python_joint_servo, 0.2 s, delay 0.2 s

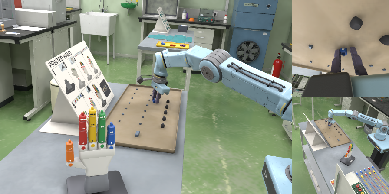R joints 35 74 -26 36 10 80 65, 623 -482 921, 15 0 -99, -62 78 -9, 23. Torso joints 583. Base. Camera 457 792 1430, 15 -92 -37, -98 -19 7
arm.servo_j([0.615, 1.297, -0.453, 0.622, 0.182, 1.405, 1.143])
arm.gripper.move(0.023)
torso.move(0.583)
base.move(0.000, 0.000, 0.000)

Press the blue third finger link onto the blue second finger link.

arm.servo_j([0.615, 1.299, -0.453, 0.619, 0.182, 1.406, 1.143])
arm.gripper.move(0.000)
